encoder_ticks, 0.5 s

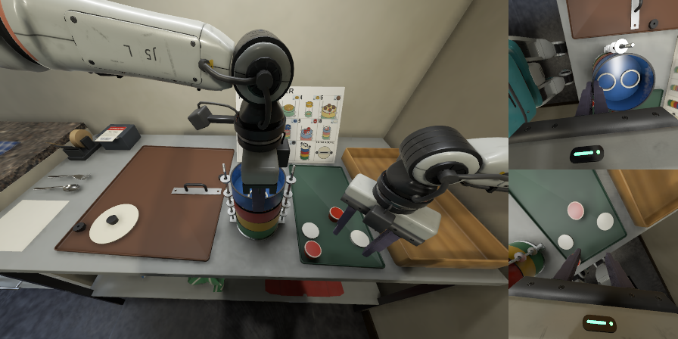R joints 105 63 -106 136 -87 84 -64, 318 -233 101, 0 0 -100, -71 -71 0, 60. L joints 118 12 -101 104 -64 79 -4, 359 -9 191, 0 -1 -100, 100 -1 0, 5. Torso joints 380. Base. Head 0 45. Camera 152 0 502, 71 0 -71, 0 -100 0
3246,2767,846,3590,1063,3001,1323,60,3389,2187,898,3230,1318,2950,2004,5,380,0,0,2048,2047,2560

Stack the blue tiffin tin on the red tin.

3246,2767,846,3590,1063,3001,1323,60,3382,2184,889,3238,1302,2937,2014,18,380,0,0,2048,2047,2560
